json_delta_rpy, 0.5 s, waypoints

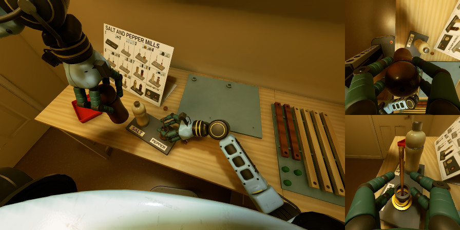R 376 79 100, 12 91 -40, 99 -13 0, 28, tips 19 -22 131, 19 22 131, -19 23 131, -19 -23 131. L 327 209 321, 0 -3 -100, 99 -13 1, 35, tips 19 26 131, 19 -26 131, -19 -26 130, -19 27 130. Base. Camera 122 10 608, 53 7 -84, 13 -99 0

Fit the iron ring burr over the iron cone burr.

{"right": {"position": {"x": -0.2, "y": -0.6, "z": -28.8}, "rotation": {"roll": -0.2, "pitch": 0.0, "yaw": -0.1}, "grip": 0.39, "thumb": {"thumb_x": 0.0, "thumb_y": -8.0, "thumb_z": 0.0}, "index": {"index_x": 0.0, "index_y": 8.0, "index_z": 0.0}, "middle": {"middle_x": 0.0, "middle_y": -0.9, "middle_z": -2.2}, "ring": {"ring_x": 0.0, "ring_y": 0.5, "ring_z": -2.0}}, "left": {"position": {"x": -0.1, "y": 0.1, "z": 0.3}, "grip": 0.18, "thumb": {"thumb_x": -0.8, "thumb_y": -9.0, "thumb_z": -2.0}, "index": {"index_x": 1.0, "index_y": 15.1, "index_z": -4.0}, "middle": {"middle_x": 1.0, "middle_y": 19.9, "middle_z": -6.8}, "ring": {"ring_x": 1.0, "ring_y": -20.1, "ring_z": -6.0}}, "base": {"forward": -0.1, "left": 0.0, "turn_left": 0.0}}
